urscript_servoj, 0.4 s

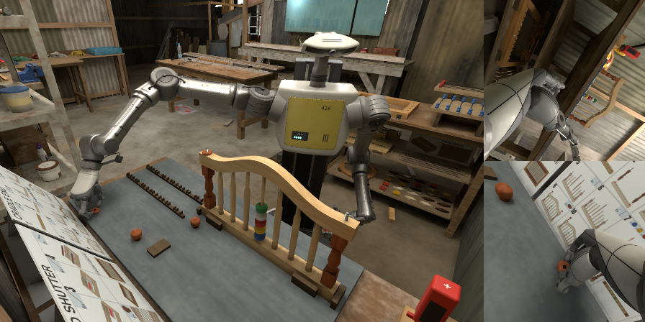R joints 79 93 -110 74 129 -30 -22, 572 -730 782, -6 0 -100, 100 0 -6, 13, tips 16 30 122, 18 72 123, 7 47 74, -10 44 65. L joints -40 10 -5 101 143 -62 18, 260 138 635, 32 -56 77, -84 22 50, 104, tips 9 10 133, 25 -112 135, 6 -113 135, -11 -113 131. Torso joints 570. Base. Camera 1168 -89 1395, -85 -17 -49, -20 98 2
servoj([1.3830, 1.6227, -1.9242, 1.2947, 2.2591, -0.5186, -0.3927]) # right
rq_move(223) # right
set_thumb([0.016, 0.030, 0.122]) # right
set_index([0.018, 0.072, 0.123]) # right
set_middle([0.007, 0.047, 0.074]) # right
set_ring([-0.010, 0.044, 0.065]) # right
servoj([-0.6897, 0.1729, -0.0927, 1.7606, 2.4919, -1.0756, 0.3091]) # left
rq_move(0) # left
set_thumb([0.009, 0.010, 0.133]) # left
set_index([0.025, -0.112, 0.135]) # left
set_middle([0.006, -0.113, 0.135]) # left
set_ring([-0.011, -0.113, 0.131]) # left
set_torso([0.570])
set_base([0.000, 0.000, 0.0000])

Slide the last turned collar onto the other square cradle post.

servoj([1.5902, 1.6677, -2.0510, 1.4614, 2.0576, -0.5304, -0.1514]) # right
rq_move(255) # right
set_thumb([0.016, 0.035, 0.121]) # right
set_index([0.018, 0.070, 0.122]) # right
set_middle([0.007, 0.048, 0.071]) # right
set_ring([-0.010, 0.045, 0.065]) # right
servoj([-0.6888, 0.1725, -0.0923, 1.7580, 2.4920, -1.0769, 0.3085]) # left
set_base([0.000, 0.000, 0.0002])
